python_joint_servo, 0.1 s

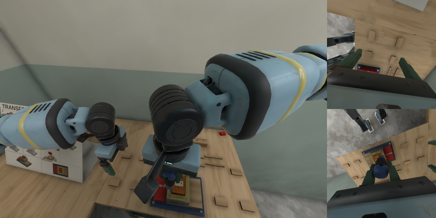R joints 137 16 -97 122 110 -79 118, 316 -17 240, 0 -1 -100, 27 96 -1, 33. L joints 110 44 -93 118 86 -87 -24, 426 175 131, 0 0 -100, 99 -15 0, 106. Torso joints 439. Head 0 38. Camera 182 0 563, 79 0 -62, 0 -100 0
right.servo_j([2.383, 0.285, -1.692, 2.137, 1.914, -1.372, 2.062])
right.gripper.move(0.033)
left.servo_j([1.918, 0.766, -1.617, 2.063, 1.493, -1.519, -0.425])
left.gripper.move(0.106)
torso.move(0.439)
head.move(0.000, 0.665)

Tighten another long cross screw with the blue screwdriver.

right.servo_j([2.354, 0.291, -1.651, 2.136, 1.903, -1.414, 1.812])
right.gripper.move(0.000)
